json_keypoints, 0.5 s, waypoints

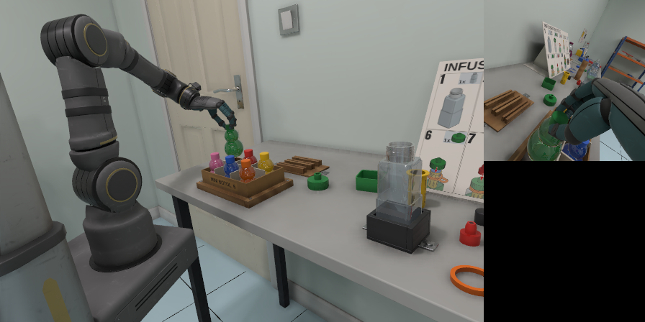R 405 -108 163, 31 -37 -88, -36 -90 25, 17, tips 12 25 104, 17 54 105, 3 54 105. Base. Camera -347 -499 314, 86 42 -29, 40 -91 -13
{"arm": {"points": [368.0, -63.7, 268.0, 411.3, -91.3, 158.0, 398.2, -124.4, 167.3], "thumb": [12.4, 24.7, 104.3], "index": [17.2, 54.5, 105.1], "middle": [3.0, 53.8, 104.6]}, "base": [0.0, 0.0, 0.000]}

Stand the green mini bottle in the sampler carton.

{"arm": {"points": [367.0, -67.9, 201.5, 409.0, -96.9, 92.3, 401.1, -117.0, 96.8], "thumb": [14.3, 42.3, 98.3], "index": [16.8, 42.3, 101.3], "middle": [3.4, 49.1, 102.8]}, "base": [0.3, 0.8, 0.001]}
